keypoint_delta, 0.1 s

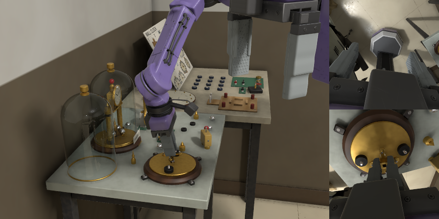R 8 485 913, 20 97 12, 20 -16 97, 14. L 122 136 447, 0 100 0, -44 0 90, 94. Base. Camera 551, -1 37 93, 100 2 0

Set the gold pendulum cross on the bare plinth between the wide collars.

R500504501501498512495503485 L499500500 B500500500
